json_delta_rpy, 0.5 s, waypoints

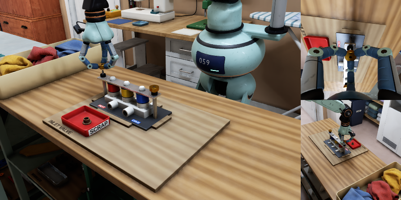R 580 -76 130, 0 0 -100, -93 37 0, 21, tips 0 -19 131, 15 8 132, -16 9 132. Base. Camera 1068 603 436, -64 -62 -46, -68 73 -4

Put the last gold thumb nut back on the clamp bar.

{"arm": {"position": {"x": 0.0, "y": 0.0, "z": -12.2}, "grip": 0.04, "thumb": {"thumb_x": 0.0, "thumb_y": 5.7, "thumb_z": -2.8}, "index": {"index_x": -9.8, "index_y": -4.8, "index_z": -5.8}, "middle": {"middle_x": 9.4, "middle_y": -5.4, "middle_z": -5.8}}}
